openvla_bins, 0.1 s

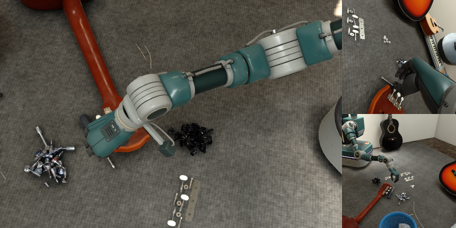R -139 80 954, -9 24 97, -84 51 -20, 13, tips 15 34 123, 21 61 125, 4 62 125, -13 64 122, -28 66 109. Camera 1004, 8 -46 -88

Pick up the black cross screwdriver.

128 129 132 128 128 128 47 128 128 128 128 128 128 128 128 128 128 128 128 128 128 128
